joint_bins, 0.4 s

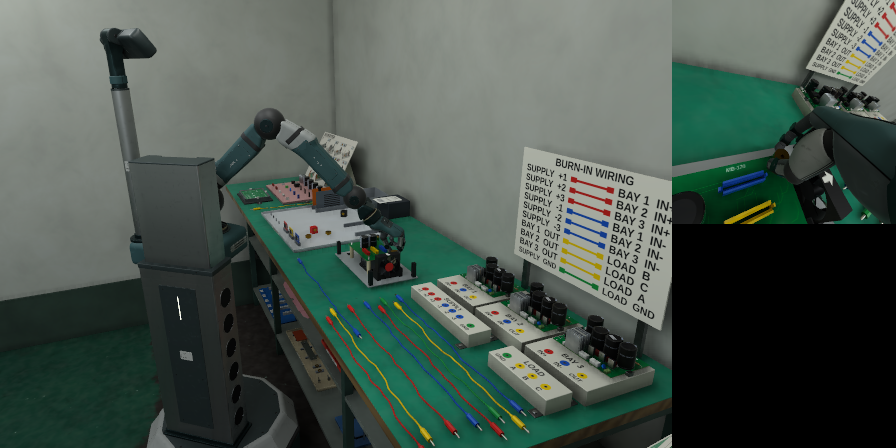R joints 77 37 102 2 23, 225 -604 876, 25 -3 -97, -10 -100 0, 6, tips 18 32 124, 20 61 125, 7 45 63. Torso joints 581. Base. Camera -1328 -917 1527, 90 30 -33, 31 -95 -3

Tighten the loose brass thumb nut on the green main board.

128 128 128 128 128 13 124 110 134 128 146 135 128 128 128 128 128 128 128
